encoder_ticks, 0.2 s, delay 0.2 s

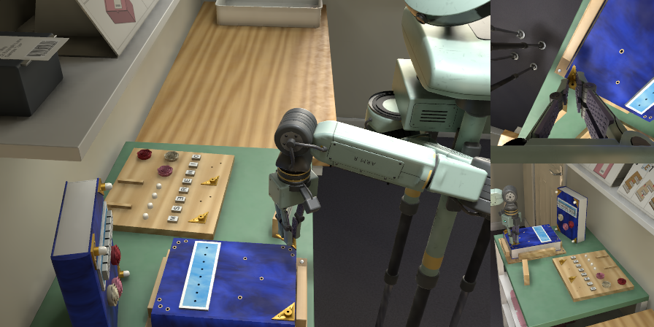R joints -116 107 67 122 63 99 -131, 459 279 121, 0 0 -100, 87 49 0, 12. Torso joints 607. Base. Camera 473 1080 867, 8 -81 -58, -100 -10 -1
731,3269,2815,3436,2766,3176,553,12,607,0,0,2048

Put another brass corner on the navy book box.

728,3264,2824,3443,2778,3170,553,0,607,0,0,2048
